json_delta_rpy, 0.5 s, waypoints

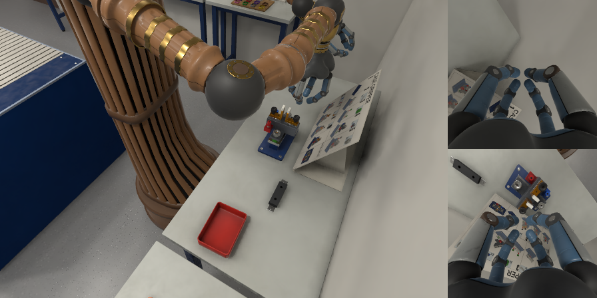R 593 37 261, 1 0 -100, 19 98 0, 29, tips 0 -24 178, 24 0 179, 0 25 179, -24 0 178. L 674 459 239, 75 27 -60, -11 95 29, 19, tips 0 19 179, 20 0 179, 0 -19 179, -19 0 179. Base. Camera 654 -721 845, -27 57 -78, 90 43 0

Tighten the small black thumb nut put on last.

{"right": {"position": {"x": -0.7, "y": -0.4, "z": -32.1}, "rotation": {"roll": -0.1, "pitch": 0.6, "yaw": 20.2}, "thumb": {"thumb_x": 0.0, "thumb_y": -0.1, "thumb_z": 0.0}, "index": {"index_x": 0.1, "index_y": 0.1, "index_z": 0.0}, "middle": {"middle_x": 0.0, "middle_y": 0.1, "middle_z": 0.0}, "ring": {"ring_x": 0.5, "ring_y": 0.0, "ring_z": 0.0}}, "left": {"position": {"x": -0.1, "y": 0.0, "z": -0.2}, "thumb": {"thumb_x": 0.0, "thumb_y": 0.8, "thumb_z": -0.1}, "index": {"index_x": -0.3, "index_y": 0.9, "index_z": 0.0}, "middle": {"middle_x": 0.0, "middle_y": -0.4, "middle_z": 0.2}, "ring": {"ring_x": -0.1, "ring_y": 0.0, "ring_z": 0.0}}}
